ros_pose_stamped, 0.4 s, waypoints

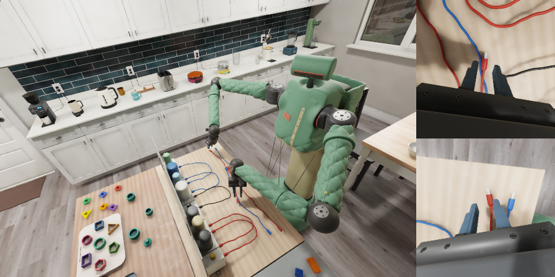R 573 -426 70, 12 -32 -94, -95 -31 -1, 29. L 650 93 70, 18 31 -94, 86 -51 0, 29. Base. Camera 1054 684 1120, -31 -72 -62, -88 47 -10
right_pose: {position: {x: 0.5732, y: -0.4258, z: 0.0703}, orientation: {x: 0.797, y: -0.579, z: 0.143, w: 0.097}}
right_gripper: {position: 0.0285}
left_pose: {position: {x: 0.6495, y: 0.0925, z: 0.0705}, orientation: {x: -0.854, y: -0.489, z: -0.156, w: 0.090}}
left_gripper: {position: 0.0285}
base: {forward: 0.0000, left: 0.0000, turn_left: 0.000}

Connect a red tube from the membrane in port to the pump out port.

right_pose: {position: {x: 0.5661, y: -0.4335, z: 0.0695}, orientation: {x: 0.791, y: -0.586, z: 0.140, w: 0.103}}
left_pose: {position: {x: 0.6503, y: 0.0926, z: 0.0702}, orientation: {x: -0.854, y: -0.488, z: -0.154, w: 0.091}}
